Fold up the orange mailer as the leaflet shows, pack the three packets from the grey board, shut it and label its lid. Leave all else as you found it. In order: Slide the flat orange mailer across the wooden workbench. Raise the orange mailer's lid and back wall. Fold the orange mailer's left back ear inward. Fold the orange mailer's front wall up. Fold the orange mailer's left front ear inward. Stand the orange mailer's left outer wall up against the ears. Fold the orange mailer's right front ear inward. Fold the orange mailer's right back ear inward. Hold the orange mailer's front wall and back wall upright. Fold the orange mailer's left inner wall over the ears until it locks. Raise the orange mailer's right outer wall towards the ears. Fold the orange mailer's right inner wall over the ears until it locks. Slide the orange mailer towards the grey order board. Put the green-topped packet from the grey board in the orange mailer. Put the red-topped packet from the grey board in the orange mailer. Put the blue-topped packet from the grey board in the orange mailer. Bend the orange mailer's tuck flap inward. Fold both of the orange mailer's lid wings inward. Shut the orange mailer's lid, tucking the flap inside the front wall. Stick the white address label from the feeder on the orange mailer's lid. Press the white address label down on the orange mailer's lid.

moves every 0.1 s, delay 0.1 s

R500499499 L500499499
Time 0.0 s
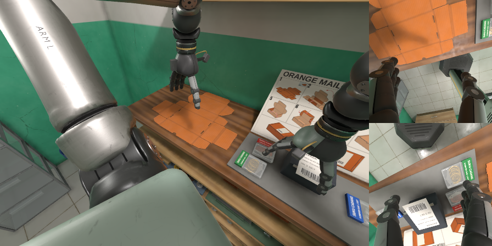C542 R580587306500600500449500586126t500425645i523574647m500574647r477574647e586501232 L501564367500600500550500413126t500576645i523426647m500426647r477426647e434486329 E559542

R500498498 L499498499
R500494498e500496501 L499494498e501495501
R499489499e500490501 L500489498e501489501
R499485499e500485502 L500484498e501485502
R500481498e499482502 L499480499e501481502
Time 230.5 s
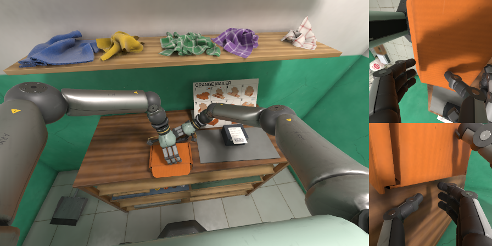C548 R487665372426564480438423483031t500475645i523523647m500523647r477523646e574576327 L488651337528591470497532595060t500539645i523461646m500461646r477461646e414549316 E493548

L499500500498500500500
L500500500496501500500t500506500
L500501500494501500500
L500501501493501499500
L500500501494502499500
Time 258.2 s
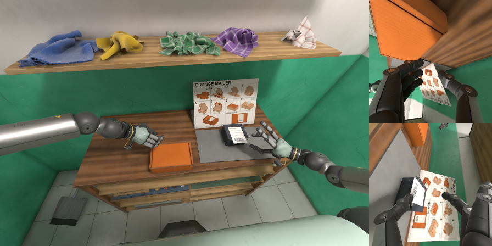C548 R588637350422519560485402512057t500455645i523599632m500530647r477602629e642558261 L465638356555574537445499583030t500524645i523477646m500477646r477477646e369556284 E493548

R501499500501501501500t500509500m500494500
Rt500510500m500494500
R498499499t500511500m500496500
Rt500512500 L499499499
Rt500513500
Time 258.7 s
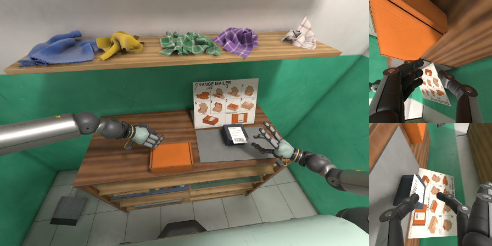C548 R589637351423517561487402511034t500468646i523599632m500520647r477602629e642559262 L465638356555574537445499583030t500524645i523477646m500477646r477477646e369556284 E493548

Rt500504499i500503497m500494498
Rt500512496i500501499m500481492r500498502
R498510499t500503500i500503497m500501500r500501500
R496525499t500504499m500499500r500500501e493518521
R494532500500499500500t500500501i500503498m500510504r500501500
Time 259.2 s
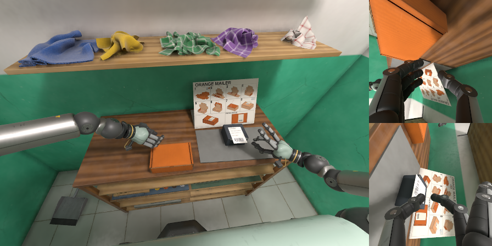C548 R589640351423517561487402511013t500480644i523598633m500510644r477603629e642561263 L465638357555574537445499583030t500524645i523477646m500477646r477477646e369556284 E493548

R492528503
R488520505i500504496
R484508509
R482501512
R482500512r500502498
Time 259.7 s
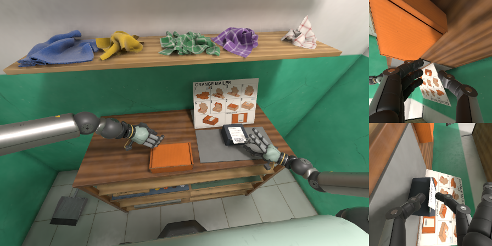C548 R583652354422517560487402511020t500480645i523602630m500517647r477601631e637571273 L465638356555574537445499583030t500524645i523477646m500477646r477477646e369556284 E493548

R486499508
R494499503
hold
hold
Rt500502500m500497500r500502498
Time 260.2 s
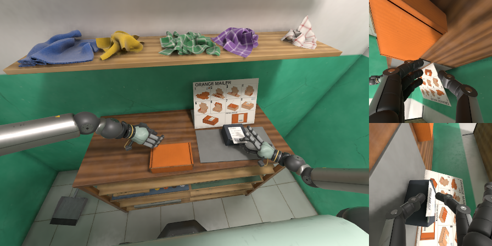C548 R579652357422517560486402511020t500480645i523602629m500517647r477601631e636572275 L465638356555574537445499583030t500524645i523477646m500477646r477477646e369556284 E493548

Rt500504500m500495500
Rt500504500m500495500
Rt500504500m500495500r500502498
Rt500504500m500494500
Rt500504500
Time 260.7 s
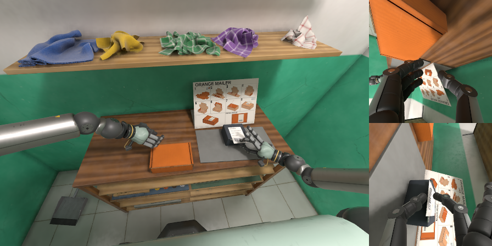C548 R579652357422517560486402511011t500484645i523602629m500512647r477600631e636572275 L465638356555574537445499583030t500524645i523477646m500477646r477477646e369556284 E493548

Rt500504501m500494500
Rt500504500m500494499
Rt500505500m500496500
Rt500505500
Rt500505500m500499500
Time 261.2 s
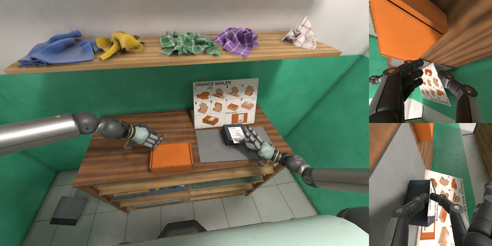C548 R579652357422517560486402511000t500489645i523602629m500506647r477600631e636572275 L465638356555574537445499583030t500524645i523477646m500477646r477477646e369556284 E493548

Rt500501500m500497499
Rt500504498i500498502m500490496r500501499
Rt500508496i500495504m500484492r500498502
Rt500510495i500494505m500482491r500495504
Rt500510495i500494505m500484491r500493505
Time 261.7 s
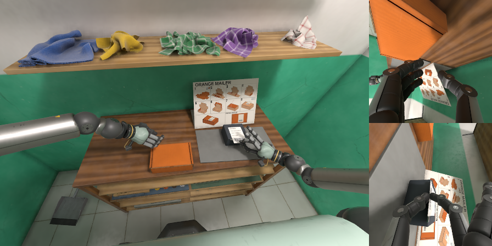C548 R579652357422517560486402511000t500490645i523600631m500504647r477599633e636572275 L465638356555574537445499583030t500524645i523477646m500477646r477477646e369556284 E493548

Rt500511495i500494505m500483492r500493505
Ri500493505r500493505
Ri500493505r500493504
Ri500493504m500483491r500493504
Ri500493504r500495503
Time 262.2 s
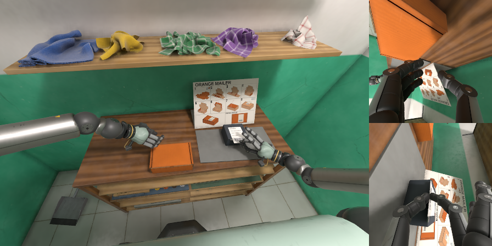C548 R579652357422517560487402511000t500491645i523591638m500504647r477588640e636572275 L465638356555574537445499583030t500524645i523477646m500477646r477477646e369556284 E493548

R499500499i500493504r500494503
Ri500493504
Ri500493504
Ri500494503r500496502
hold
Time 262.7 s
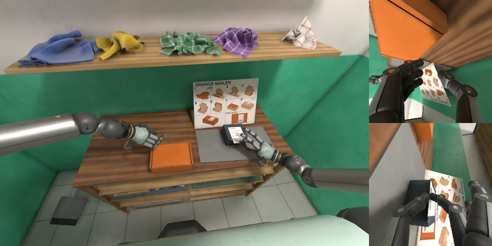C548 R579652357422517560487402511000t500491645i523581644m500504647r477581644e636572276 L465638356555574537445499583030t500524645i523477646m500477646r477477646e369556284 E493548

hold
R499493498
R499484496
R499475494
R500467495
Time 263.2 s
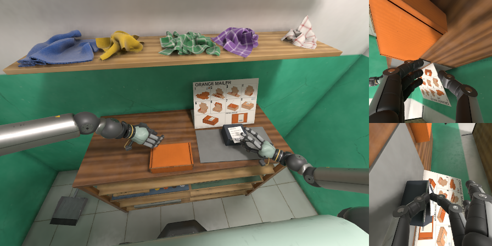C548 R578648356422517560486402511000t500491645i523578645m500504647r477578645e637569273 L465638356555574537445499583030t500524645i523477646m500477646r477477646e369556283 E493548

R495466496
R488469496
R476478494500499500500
R462489490
R453496487500499500500
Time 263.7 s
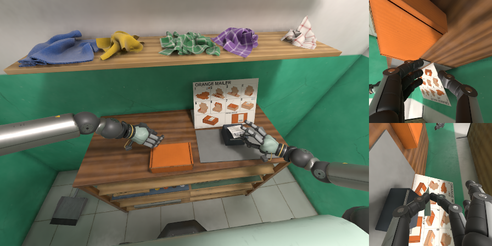C548 R571633354422517560486402511000t500491645i523578645m500504647r477578645e642559264 L465638357555574537445499583030t500524645i523477646m500477646r477477646e369556284 E493548

R450498485
R448498484500499500500
R449498484e494509518
R449498485499499500500
R448498486498499501500
